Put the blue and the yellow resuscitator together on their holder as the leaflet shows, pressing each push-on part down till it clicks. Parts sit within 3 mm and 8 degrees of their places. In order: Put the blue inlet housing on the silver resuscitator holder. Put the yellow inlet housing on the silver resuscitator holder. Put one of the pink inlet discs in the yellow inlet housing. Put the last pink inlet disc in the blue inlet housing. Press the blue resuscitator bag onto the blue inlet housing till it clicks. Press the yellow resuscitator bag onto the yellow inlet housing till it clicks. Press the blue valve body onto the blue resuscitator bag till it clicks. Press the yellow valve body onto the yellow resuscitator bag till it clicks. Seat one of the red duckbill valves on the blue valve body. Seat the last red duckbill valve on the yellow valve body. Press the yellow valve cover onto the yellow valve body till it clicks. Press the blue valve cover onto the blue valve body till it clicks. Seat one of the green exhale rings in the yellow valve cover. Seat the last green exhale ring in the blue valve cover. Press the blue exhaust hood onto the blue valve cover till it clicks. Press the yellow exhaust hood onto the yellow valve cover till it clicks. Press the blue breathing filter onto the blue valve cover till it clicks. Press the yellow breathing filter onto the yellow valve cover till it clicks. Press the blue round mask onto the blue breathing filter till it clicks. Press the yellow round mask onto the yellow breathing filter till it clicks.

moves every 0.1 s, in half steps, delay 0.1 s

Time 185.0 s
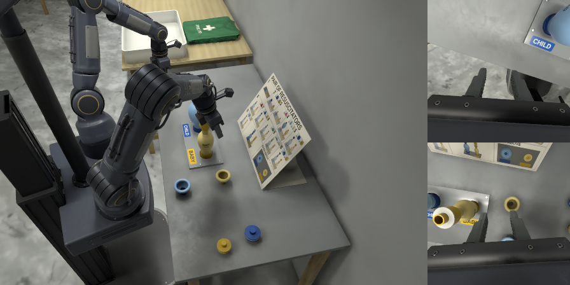C545 R499695452524596512544500410038e464596382 L437703549500600500544500410042e391595508

R536552412495500511500
R536554412493500511500
R534554414492500512500
R534554412492500512500
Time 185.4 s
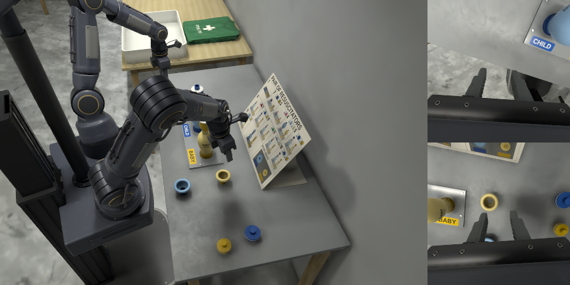C545 R507706433517598508545500410038e468598376 L437703549500600500544500410042e391595508

R535552410495500511500e535528470
R535552410495500511500e534530468
R536550412495500509500e535532472
R536552414495500509500e534532474
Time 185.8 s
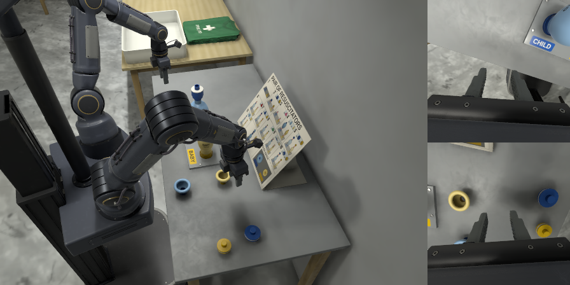C545 R515718415508600504545500411038e475604370 L437703549500600500544500410042e391595508

R536554414496500507500e535536472
R535554416496500505500
R534552420497500503500
R530544429497502503500
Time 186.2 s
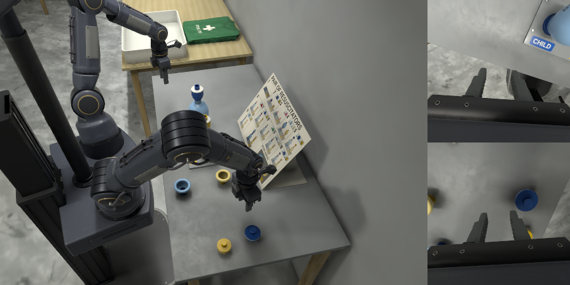C545 R523729397502600502545501411038e482611364 L437703549500600500544500410042e391595508

R524536442
R517524459
R509514474
R503504488
